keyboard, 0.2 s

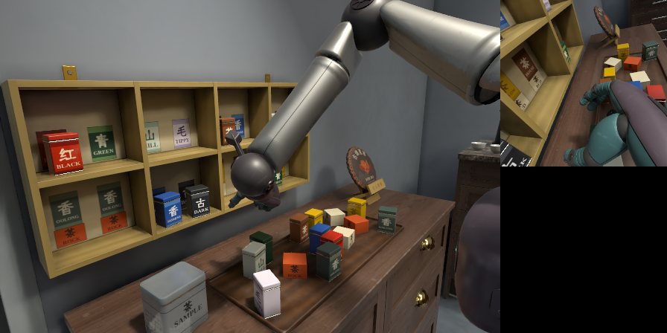R -18 248 710, -49 63 61, 78 0 62, 70, tips 15 5 124, 24 89 126, 6 89 125, -10 40 66, -21 39 60. Base. Camera 1241, -1 22 97, 100 4 0

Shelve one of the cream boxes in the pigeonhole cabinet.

> d56 f13 w11 k1 q3 l1
